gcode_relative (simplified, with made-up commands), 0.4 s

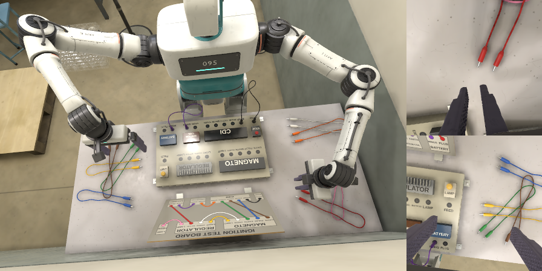R 383 -333 259, 0 0 -100, 0 -100 0, 128. L 526 307 90, -7 -13 -99, 100 -4 -6, 21. Base. Camera 653 -1 1017, -37 -6 -93, 6 99 -9

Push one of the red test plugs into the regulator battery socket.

T2 G91 G1 X47.0 Y25.3 Z-21.5 A5.8 B-3.1 C-24.8 S21.4
